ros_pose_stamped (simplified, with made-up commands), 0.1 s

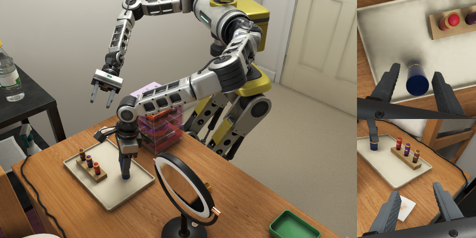R 555 85 112, 43 82 -37, 86 -25 45, 50. L 527 387 60, 19 0 -98, 2 -100 0, 50. Base. Camera 576 1144 794, -23 -76 -60, -95 30 -1
right_pose: {position: {x: 0.5554, y: 0.0854, z: 0.1120}, orientation: {x: -0.579, y: -0.592, z: -0.536, w: 0.163}}
right_gripper: {position: 0.0500}
left_pose: {position: {x: 0.5272, y: 0.3868, z: 0.0604}, orientation: {x: -0.995, y: -0.008, z: -0.095, w: 0.002}}
left_gripper: {position: 0.0500}
base: {forward: 0.0000, left: 0.0000, turn_left: 0.000}

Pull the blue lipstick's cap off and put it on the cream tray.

right_pose: {position: {x: 0.5556, y: 0.0850, z: 0.1114}, orientation: {x: -0.579, y: -0.593, z: -0.535, w: 0.162}}
left_gripper: {position: 0.0100}
base: {forward: -0.0001, left: -0.0001, turn_left: 0.000}
